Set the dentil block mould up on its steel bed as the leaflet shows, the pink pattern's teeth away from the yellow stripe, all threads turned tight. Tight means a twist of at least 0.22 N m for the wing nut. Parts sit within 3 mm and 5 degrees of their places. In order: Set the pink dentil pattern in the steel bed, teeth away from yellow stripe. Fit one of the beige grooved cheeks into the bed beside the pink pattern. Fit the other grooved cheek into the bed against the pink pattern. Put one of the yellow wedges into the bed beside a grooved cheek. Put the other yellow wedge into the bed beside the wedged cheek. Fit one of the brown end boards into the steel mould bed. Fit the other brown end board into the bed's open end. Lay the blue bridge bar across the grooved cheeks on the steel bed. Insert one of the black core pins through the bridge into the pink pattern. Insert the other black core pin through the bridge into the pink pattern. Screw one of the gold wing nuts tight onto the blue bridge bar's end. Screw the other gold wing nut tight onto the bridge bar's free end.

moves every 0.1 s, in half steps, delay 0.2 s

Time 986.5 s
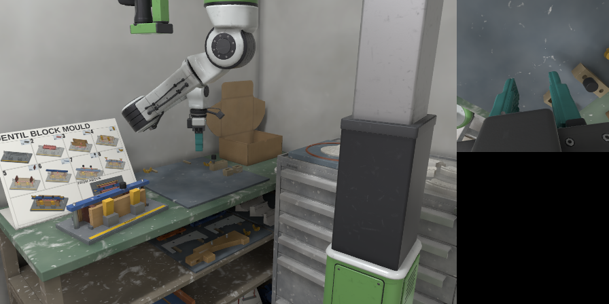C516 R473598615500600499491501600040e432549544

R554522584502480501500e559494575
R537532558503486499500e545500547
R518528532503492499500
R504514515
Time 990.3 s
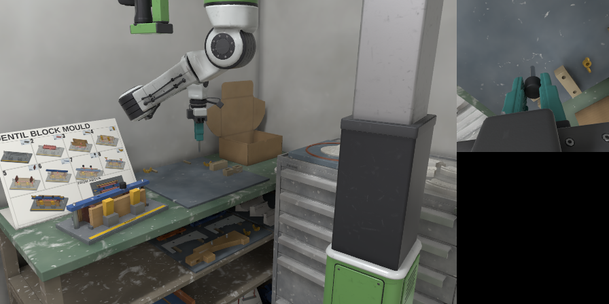C516 R464587607500600502472498596020e422539537

R425494385498496499500e469494365
R425496385e479492361
R425498385498496499500e490490357
R425498385498496499500e502488358
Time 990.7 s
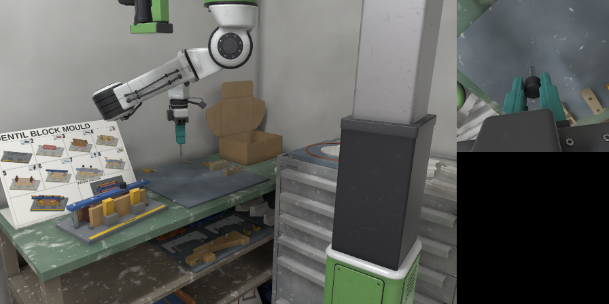C516 R449585584500600501469499595020e414536509

R424500387498496499500e513486359
R424500387499496502500e525482362
R424500387499496502500e534478366
R425500385498496499500e541474374
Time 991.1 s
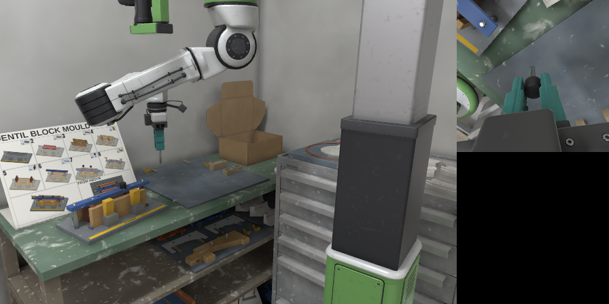C516 R433585560500600501467499594020e416533479

R424500387e548474383
R426498388500496500500e554474395
R426502388e556476405
R426504388500496500500e557478418
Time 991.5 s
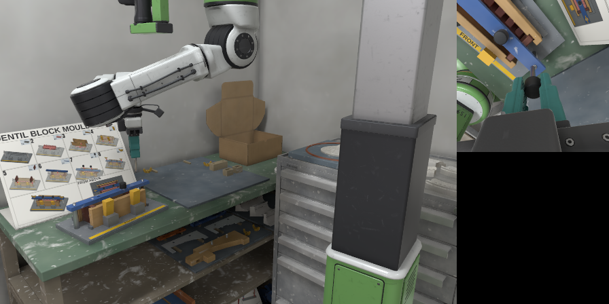C516 R417585536500600500464500593020e426528454

R429510394e551482435
R439518407499496502500e546496453
R457528435e536518473
R479532469
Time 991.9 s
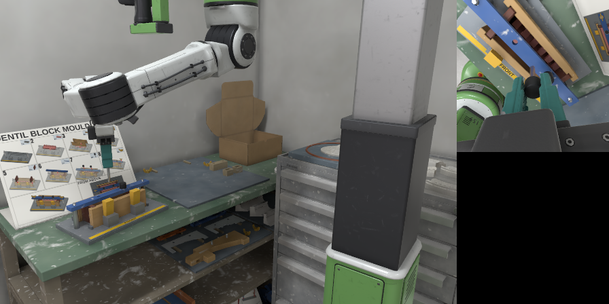C516 R402587514500600501462500593020e437525439

R493526490
hold
R500502500
hold
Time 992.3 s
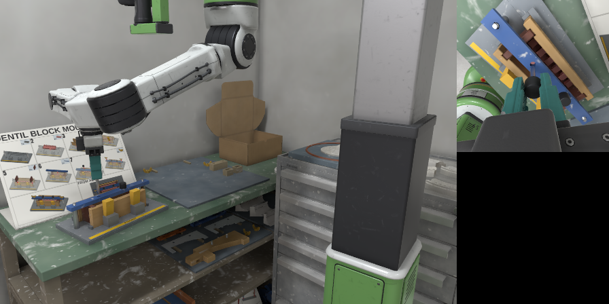C516 R399592510500600500462500592020e440529438

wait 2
R502504501
R502508501
R500510500
R500512500
R500520500
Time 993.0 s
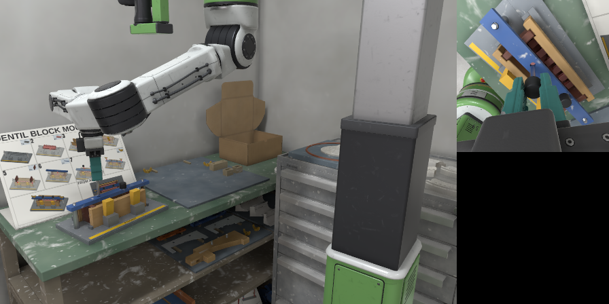C516 R399594510500600500462500592020e441529438

R500530500
R500534500
R500534500
R500534500
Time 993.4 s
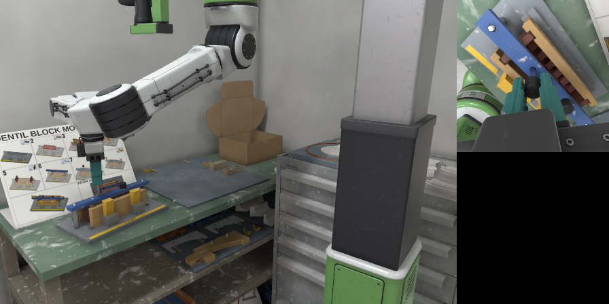C516 R399599510500600500462500592020e441533439

R501532498
R502522501
R500512500
R500504500
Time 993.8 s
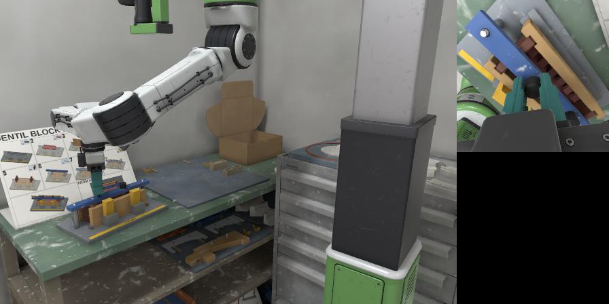C516 R399606510500600500462500592020e443536440

hold
hold
hold
R500500500500500500520
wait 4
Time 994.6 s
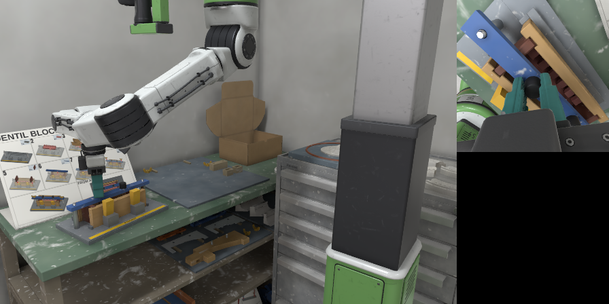C516 R399607510500600500462500592020e443536440

hold
hold
hold
R500494500
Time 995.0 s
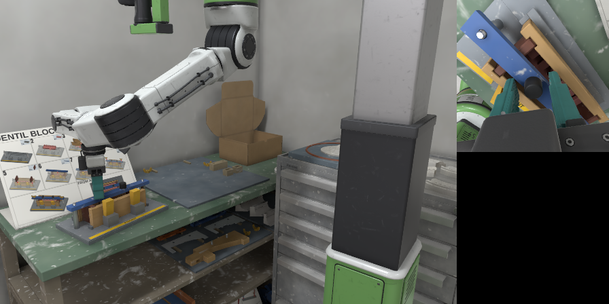C516 R399607510500600500462500592040e443536440

R502470501
R504448511499500502500e486472496
R517452549496500509500e468478516
R531470591493502516500e447494549
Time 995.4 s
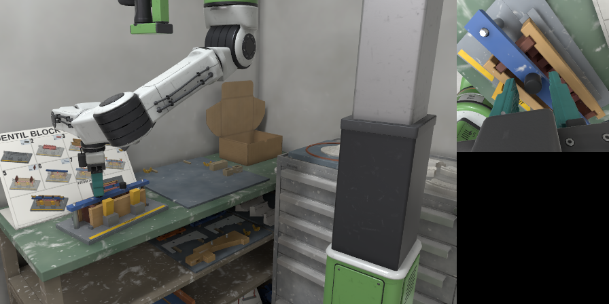C516 R400601511499600500462499592040e442534440

R541486617493502516500e435510576
R544494621494502513500e433518595
R543498623497502507500e438524608
R543500625498502504500e446526616
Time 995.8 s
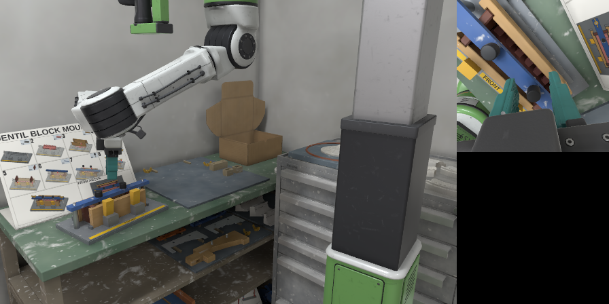C516 R407597532489599496463500593040e429534454

R540500626e454524622
R539500627500502500500e460520627
R536500628e470518629
R535500628e478512631
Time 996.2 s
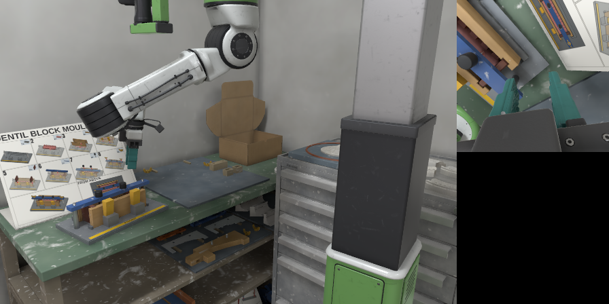C516 R416597559487599495464500593040e419539479

R528502629502502501500e487506630
R523506629e496500630
R518510631502502501500e505498630
R510514629e513494627
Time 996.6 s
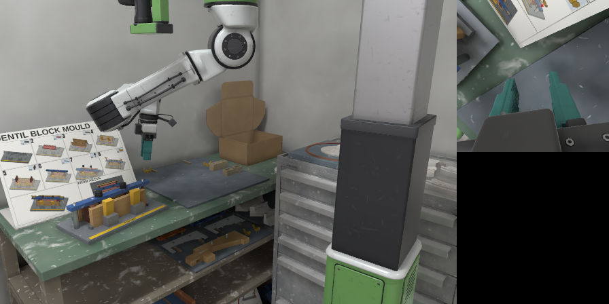C516 R422598586487599495465500593040e416541507

R497520628e521490624
R485528625e530488619
R473544609e535492603
R465556587
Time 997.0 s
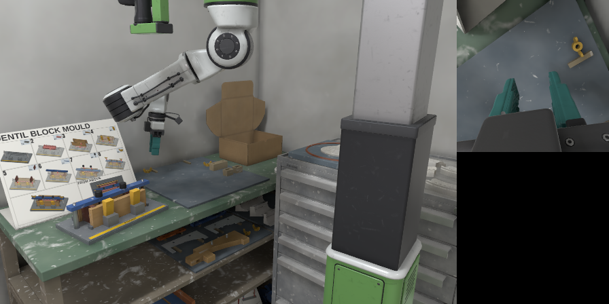C516 R422602613487599494465501594040e420539534

R468558556
R479554528
R486532507
R491512500
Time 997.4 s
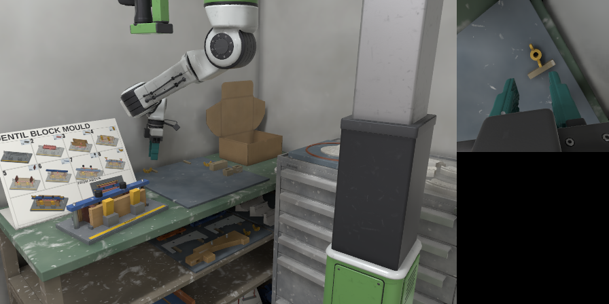C516 R417614626487599495465501594040e428540548

hold
hold
hold
R485510495
R474522490500498500500
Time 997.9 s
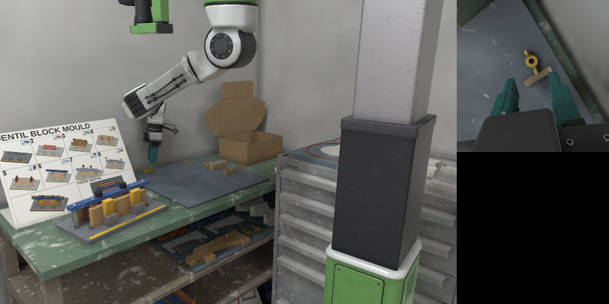C516 R416616626487599495465500594040e428540548

R474536490
R485544495
R495540498
R500526500
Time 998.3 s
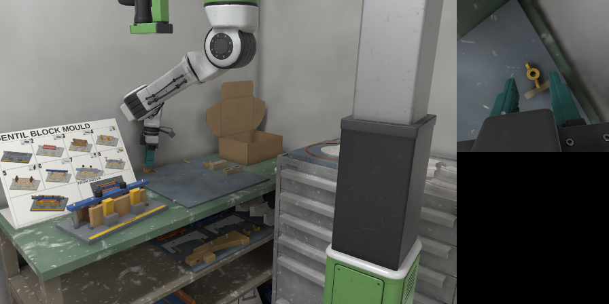C516 R412621624487599495464500593040e430543548

R500512500
hold
hold
R501510498498500499460
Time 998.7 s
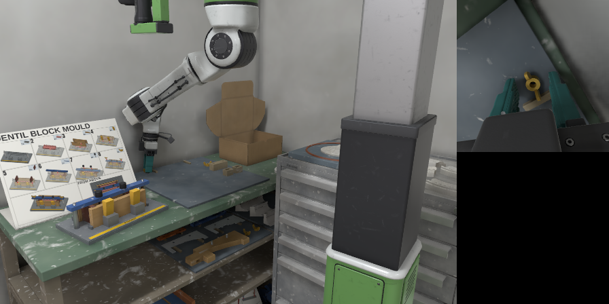C516 R412625624487599496464499593040e431544548

hold
hold
hold
R502510496497500501500
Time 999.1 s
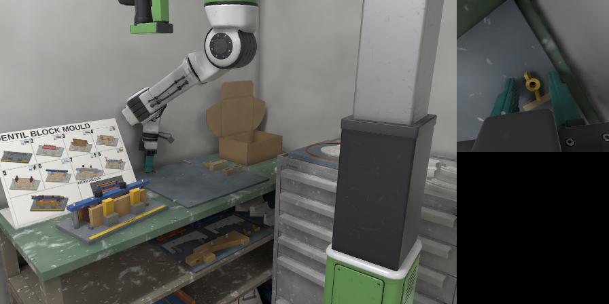C516 R412625625488599496465499593039e431544548

hold
hold
hold
R501494498
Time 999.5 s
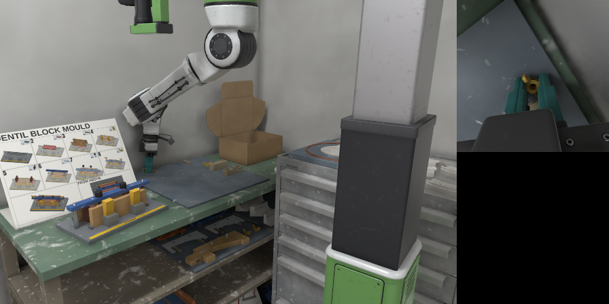C516 R412626624487599495464500593016e431544549

R501476498500498500500
R501454494e479482484
R503426473500496500500e462476459
R508410449500494500500e452478432
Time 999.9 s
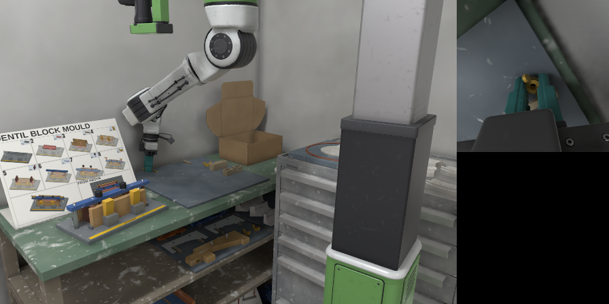C516 R412623624487599495464500593016e429542547

R515414419501492498500
R517430398499490497500
R520448384498488499500
R520460377498486499500e479508385
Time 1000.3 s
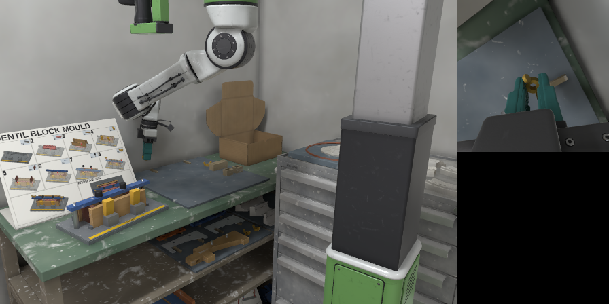C516 R414606612487599496460499592016e419540529

R523472372498486499500e488508381
R522478369498486499500e499510381
R523484370498488499500e509510379
R523488372498488499500e504486379
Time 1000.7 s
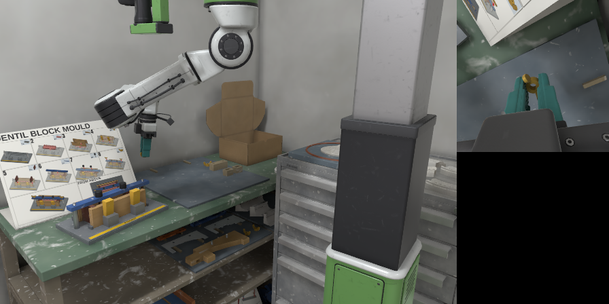C516 R418598586487599495452498587016e417542504

R523494372499486497500e510478380
R521498376499486497500e523486381
R520506388498488499500
R515514408498490499500
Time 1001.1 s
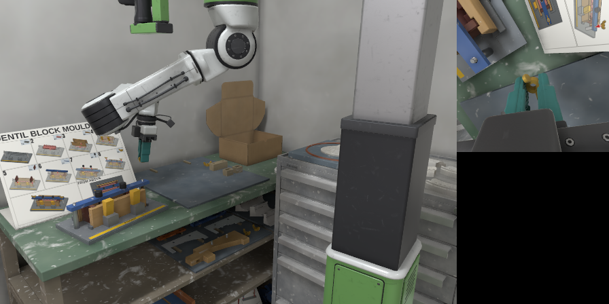C516 R422596560488599494444498583016e420540478

R509524445
R504528477
R502520496
hold
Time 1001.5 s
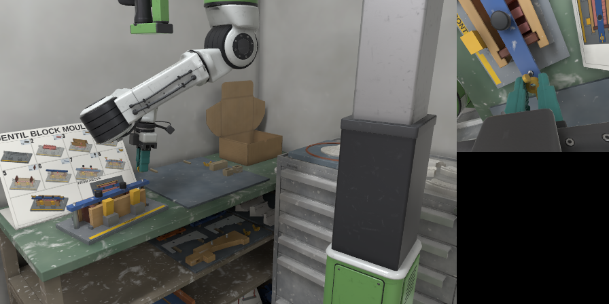C516 R425600544489599493439499579016e426542466

hold
hold
R500510500499500497500
R500520500497498497500
R500520500497498497500
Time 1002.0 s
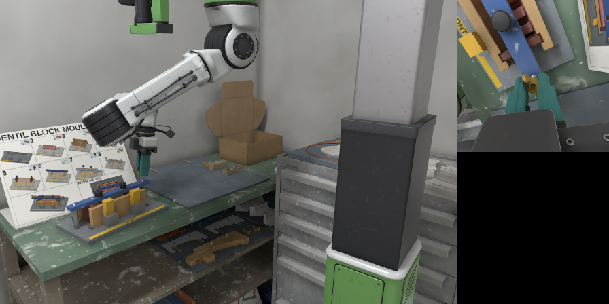C516 R425602544489599492439499579016e426542466

R500510500
hold
R500500500
hold
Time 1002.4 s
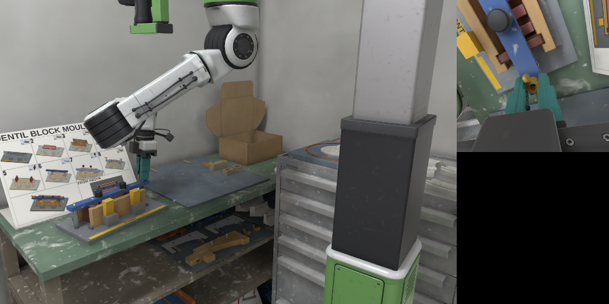C516 R425605544491599491438502579016e427544466

hold
R500500500500550500500e484466493
R500500500500600500500
R500500500500622500500e470426484
R500500500500624500500
R500500500500624500500e476426489
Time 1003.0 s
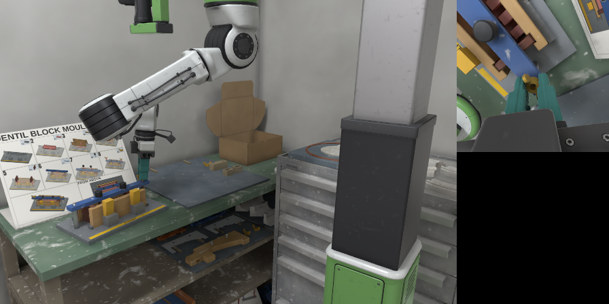C516 R425605544488599496479502598016e422534464

R500502500500624500500
R500502500500624500500
R500502500500622500500e480428504
R500500500500612500500e491456500
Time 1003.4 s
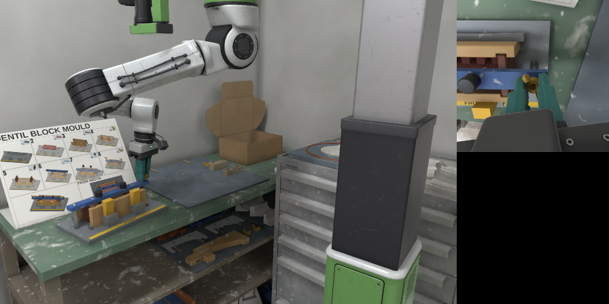C516 R425605544489599507563501578016e418519462

R500500500499600502500e503492493
R500500500499596502500e508508488
R500500500500596500500e501496498
R498500499500594500500e501500498
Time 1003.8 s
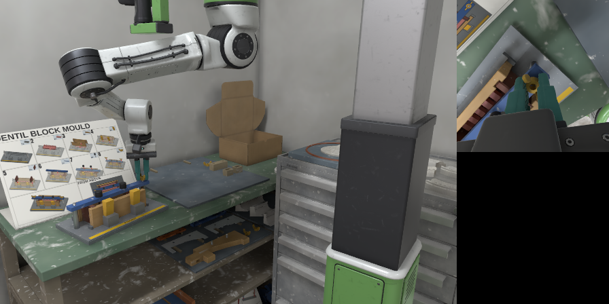C516 R425605544497599512599502510016e418514461

R498500499499564502500
hold
hold
hold
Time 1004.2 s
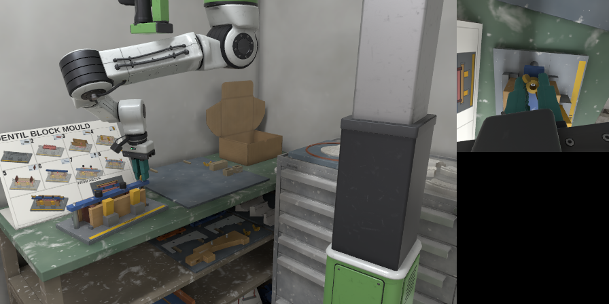C516 R425605544504599512591501458016e418514461

R498500499500500500520
hold
hold
hold
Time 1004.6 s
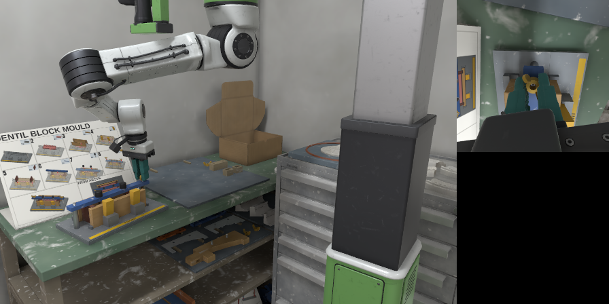C516 R425605544504599512590501457017e418514461

R502500501
hold
R502496501495500502500
R500486500481500507500e481494537
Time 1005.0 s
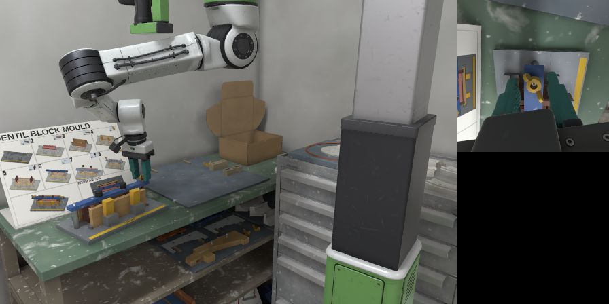C516 R425605544504599512590501457036e418514461

R491480491477500507500e486502531
R469488471485500504500e504502491
R453496468495500502500e511498474
R450500489
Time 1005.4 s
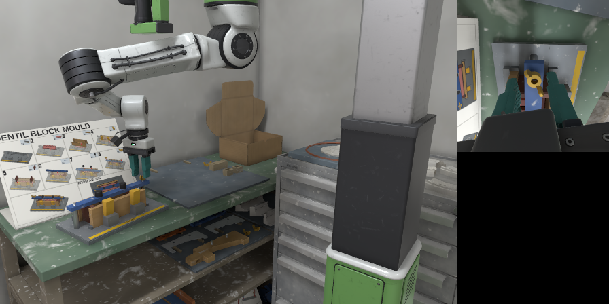C516 R422603541500600500590500457036e416514464

R461500524
R481500553
R507500567
R533500563
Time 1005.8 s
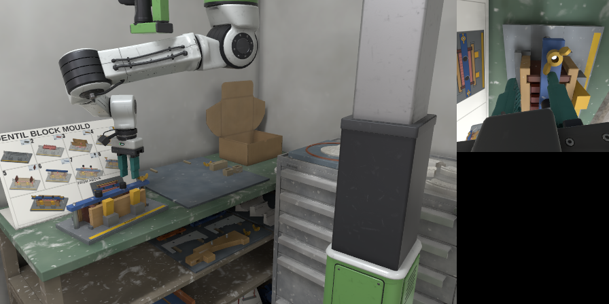C516 R414603544500600500590500457036e415514467

R547500546
R553500513e495504515
R541500477e506498483
R519500447e515490452
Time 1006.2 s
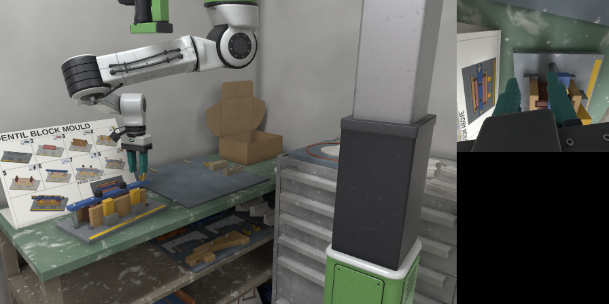C516 R422603553500600500590500457035e412517476

R495500434e522484437
R470500436e523482438
R451500454e516484459
R448500488e501490492
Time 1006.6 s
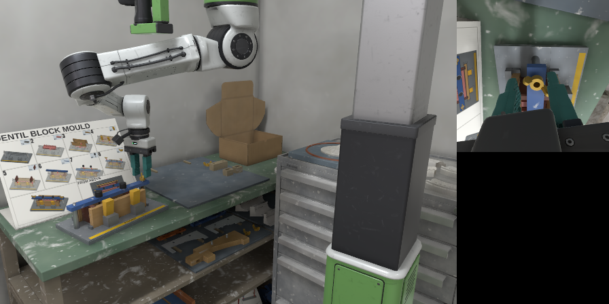C516 R422603542500600500590500457036e416514465

R460500521
R479498552
R507498567
R534500566
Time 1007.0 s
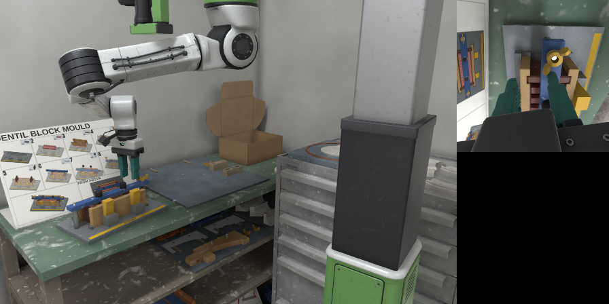C516 R414603544500600500590500457036e415514467

R550500545
R552500510
R541500477e506496483
R519500449e514486454
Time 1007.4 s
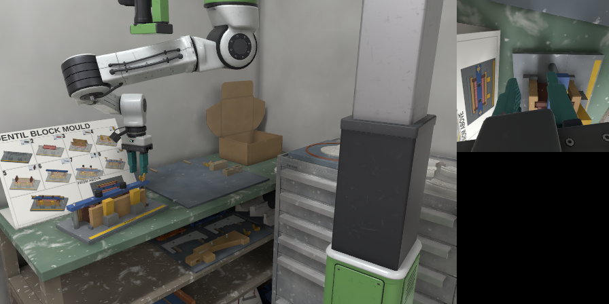C516 R422603553500600500590500457035e412517476

R492500435e522484437
R468500435e523484438
R451500454e515484461
R448500488e501488492
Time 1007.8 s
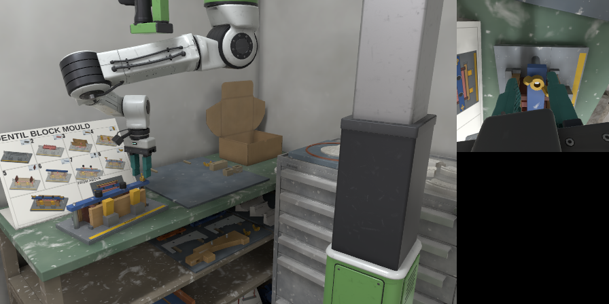C516 R422603542500600500590500457036e416514465

R460500521
R481500551
R507500567
R532500565
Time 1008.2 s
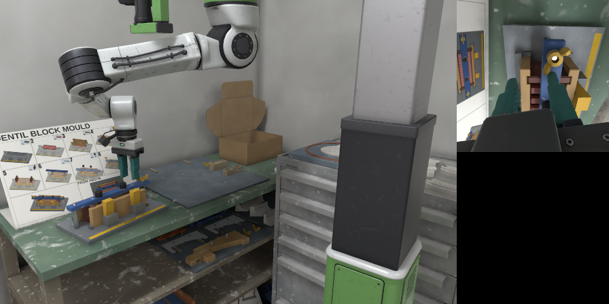C516 R415603544500600500590500457036e414513468

R547498546
R552498512
R541500477e505496485
R523500449
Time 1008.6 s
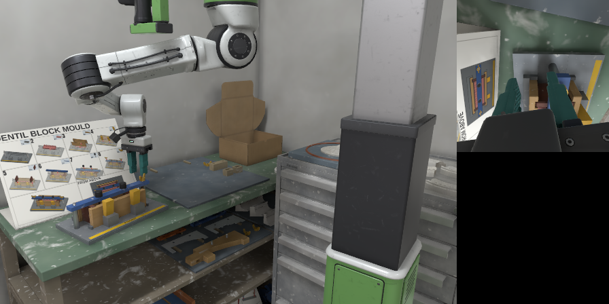C516 R422603553500600500590500457035e412516476

R495500434
R468500435
R451500454
R448500488
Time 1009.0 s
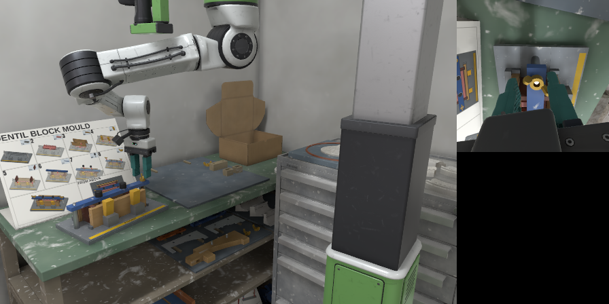C516 R422604542500600500590500457036e416514465

R459500523
R481500553
R505500566e476510564
R532500565e478508564
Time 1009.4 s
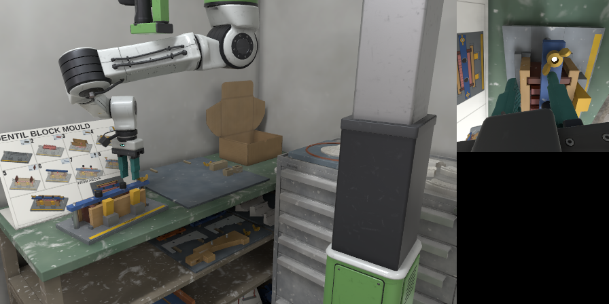C516 R415604544500600500590500457036e414514468

R548500544
R552500510
R541498477
R521498448
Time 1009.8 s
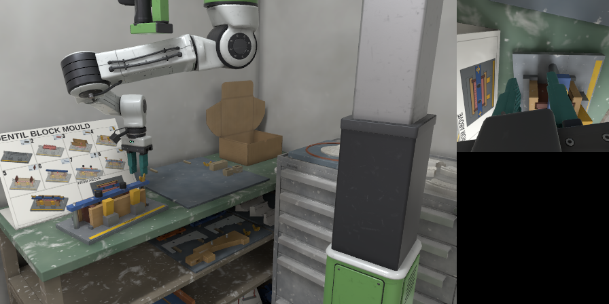C516 R422604553499600500590500457035e411515477

R495500434
R468500435
R470500460e523510453
R506500505e510532493
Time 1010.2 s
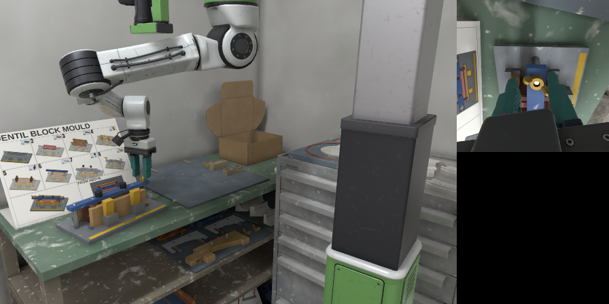C516 R422604542500600500590500457036e415513465

R531504529
R524514524
R508516506
R502510501
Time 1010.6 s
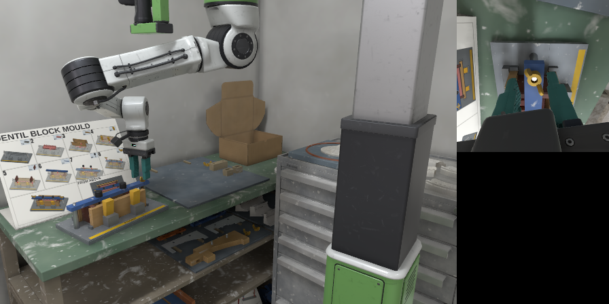C516 R425605544500600500590500457036e416519466

R500502500
hold
hold
R500500500500500500464
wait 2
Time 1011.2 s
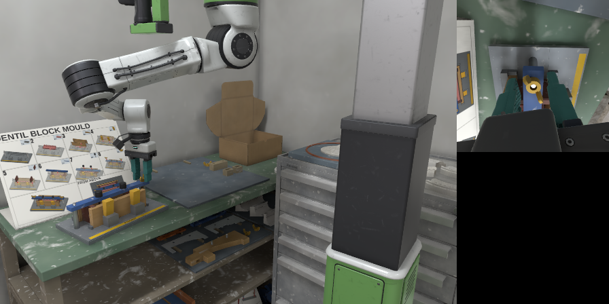C516 R425607544500600500590500457036e416520467

hold
hold
hold
hold
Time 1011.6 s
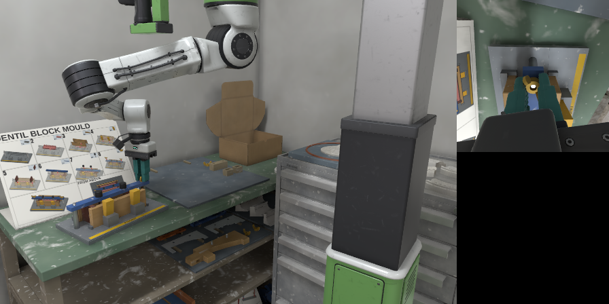C516 R425607544500600500590500457016e416520467

hold
R500498500500518500500
R500498500500558500500
R500498500500588500500
R500498500500600500500
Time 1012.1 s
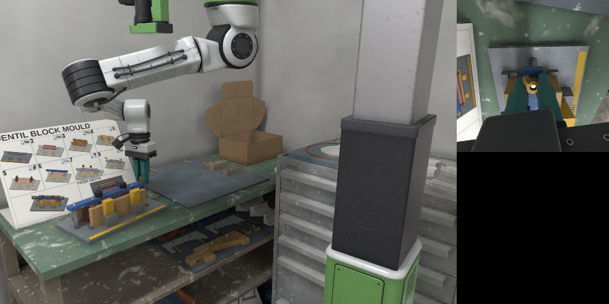C516 R425607544500600500581500442016e415518467

R500498500500598500500e491478509
R498498499500592500500e497490503
R498498499500580500500
R500498500500568500500e501502498
